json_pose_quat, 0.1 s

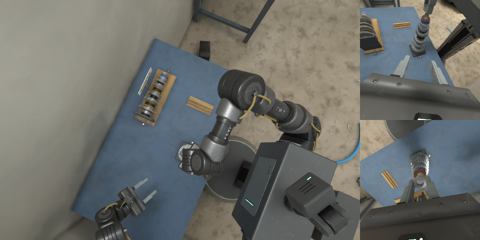R 407 15 304, 0 0 -100, 18 98 0, 29. L 512 204 294, -38 -66 -64, -87 50 0, 52. Camera 467 -16 1231, 5 -10 -99, -91 -41 0
{"right": {"position": [0.407, 0.015, 0.304], "rotation": [0.001, 0.091, 0.996, -0.001], "gripper": 0.029}, "left": {"position": [0.512, 0.204, 0.294], "rotation": [0.366, 0.454, -0.785, 0.210], "gripper": 0.052}}

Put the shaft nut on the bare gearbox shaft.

{"right": {"position": [0.405, 0.017, 0.302], "rotation": [0.000, 0.089, 0.996, 0.000], "gripper": 0.014}, "left": {"position": [0.513, 0.203, 0.294], "rotation": [0.366, 0.454, -0.785, 0.209]}}
